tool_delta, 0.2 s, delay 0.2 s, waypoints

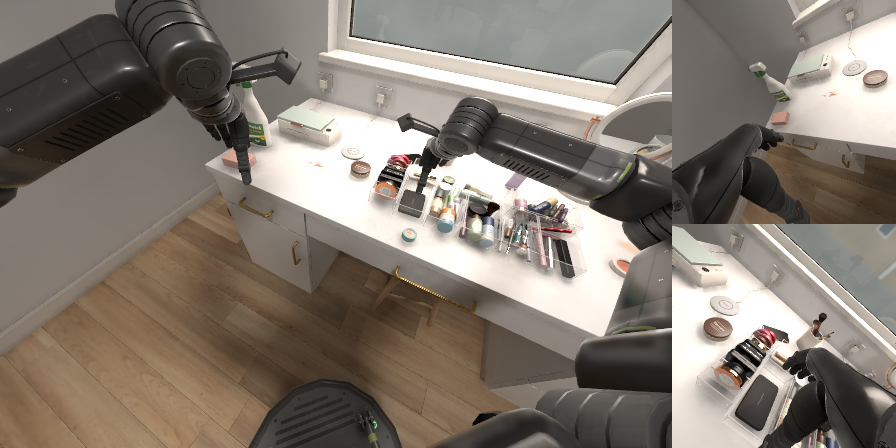R 250 366 492, -2 100 7, 33 -6 94, 96, tips 16 -23 119, 21 97 125, 4 97 125, -13 97 122, -27 93 108. L -160 256 369, 0 100 0, 29 0 -96, 96, tips 15 12 123, 21 -106 124, 4 -106 125, -13 -107 122, -28 -104 102. Camera 506, 4 76 64, 100 -5 0

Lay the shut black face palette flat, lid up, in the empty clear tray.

R500492495501500500500t500500500i500500500m500500500r501500500l500500500 L500499501500500500500
